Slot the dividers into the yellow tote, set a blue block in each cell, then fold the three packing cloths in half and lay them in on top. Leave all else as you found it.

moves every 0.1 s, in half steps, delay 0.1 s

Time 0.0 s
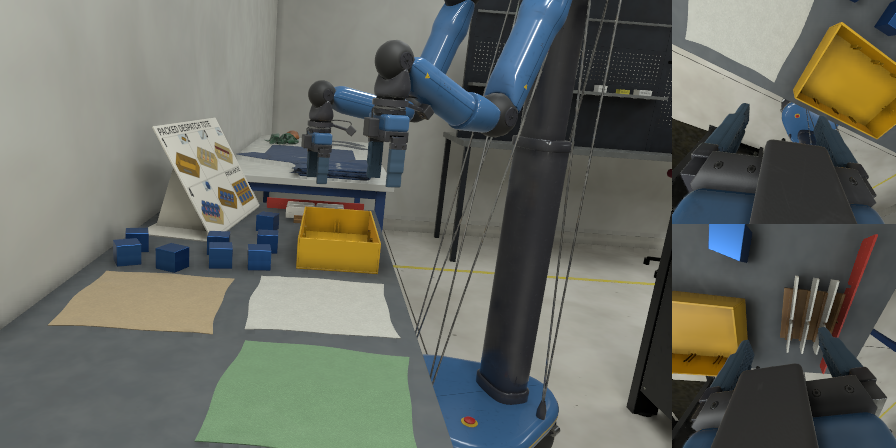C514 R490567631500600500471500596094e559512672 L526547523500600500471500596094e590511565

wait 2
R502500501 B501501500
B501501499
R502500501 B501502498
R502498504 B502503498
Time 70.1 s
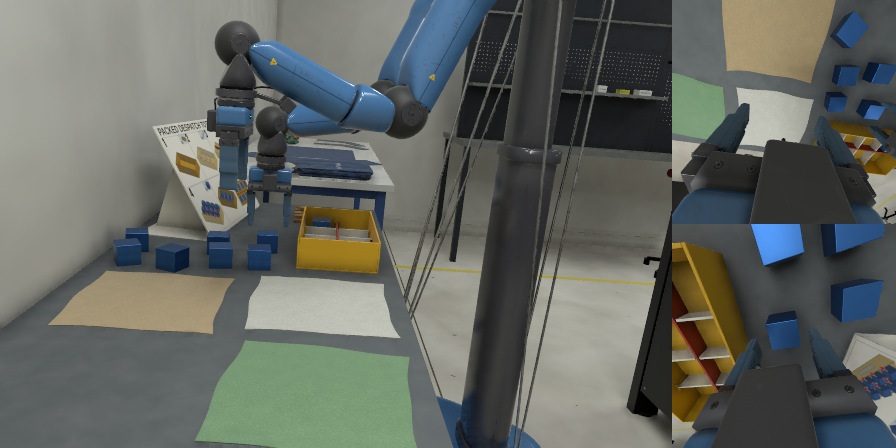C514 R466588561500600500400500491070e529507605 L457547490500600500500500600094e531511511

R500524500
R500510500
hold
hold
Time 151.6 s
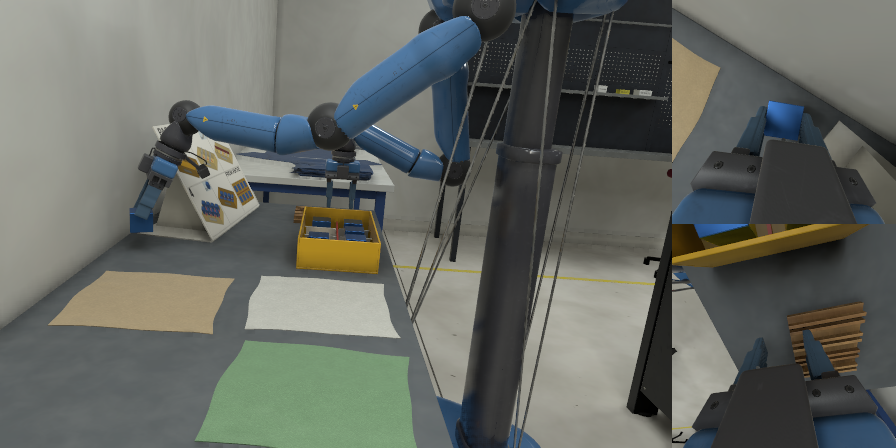C514 R508586636500600500400500499053e584551627 L399575545461591485465500594048e501525536

L575462487
L584476496500504500500
L587484505500506500500
L588492514498508499500
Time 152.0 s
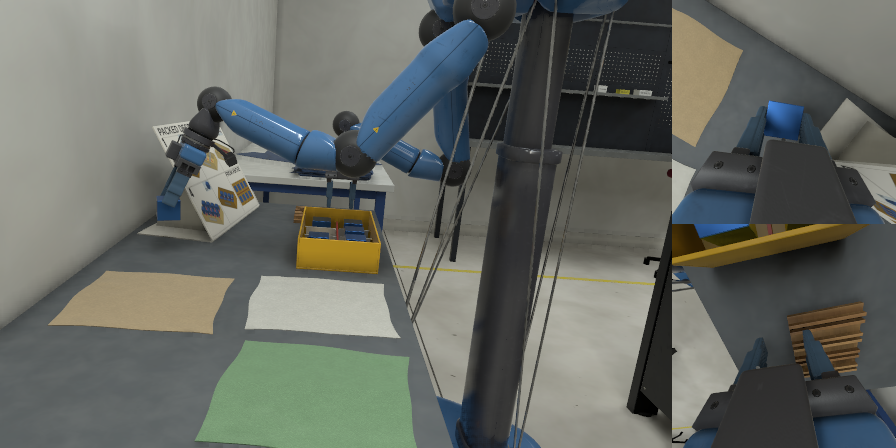C514 R508586636500600500400500499053e584551627 L419569544460591487468499595048e515537534

L588494518498510499500
L588496518500510500500
L588496518500510500500
L589496519498510499500
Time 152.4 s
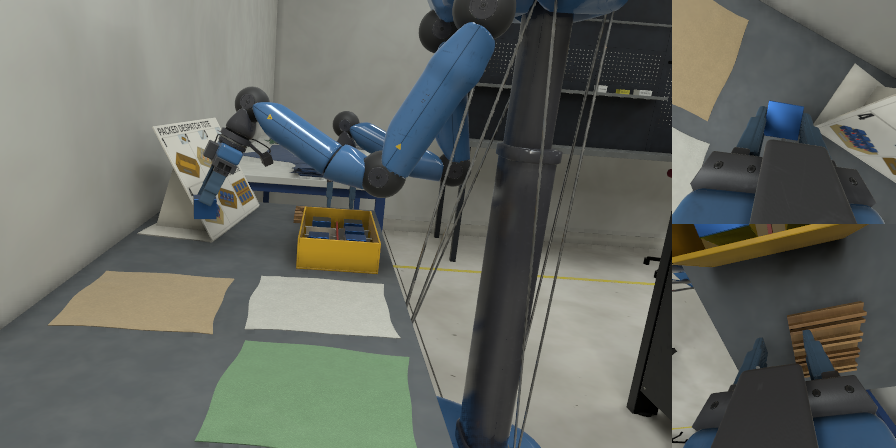C514 R508586636500600500400500499053e584551627 L438568548459591490475500597048e530546532

L587494520500510500500
L584496527500510500500
L581498538500510500500
L578500545500510500500
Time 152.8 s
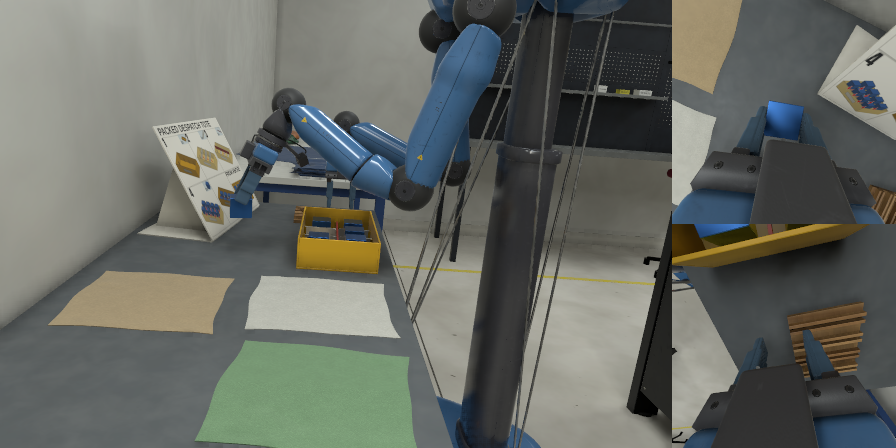C514 R508586636500600500400500499053e584551627 L455567553459591492482500598048e544550530

L575500550500510500500
L573500552500510500500
L575498550500510500500
L575498550500510500500
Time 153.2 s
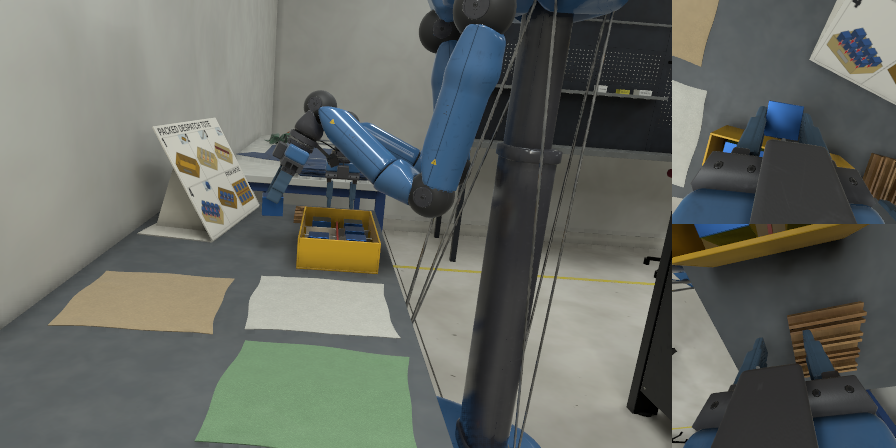C514 R508586636500600500400500499053e584551627 L473567566458591495490500600048e554552529

L576500552501510498500
L576500552501510498500
L573502549500510500500
L562510541500508500500
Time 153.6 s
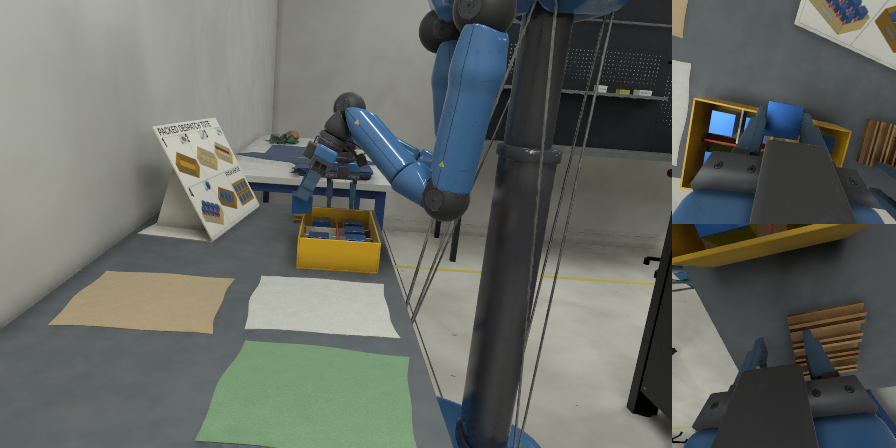C514 R508586636500600500400500499053e584551627 L489568576458591498497501600048e561553526

L547520531500506500500
L529522518
L516518509
L507510505
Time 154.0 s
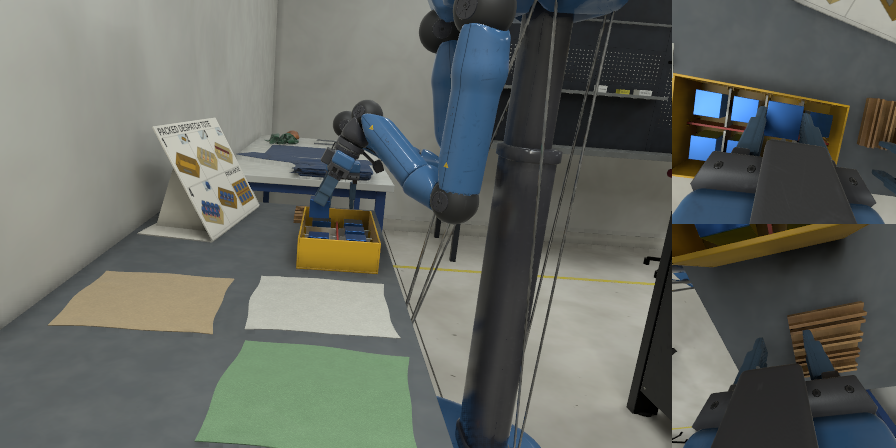C514 R508586636500600500400500499053e584551627 L495572580458591499499501600048e564553523

hold
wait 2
L500498500
L500502500
L500506500
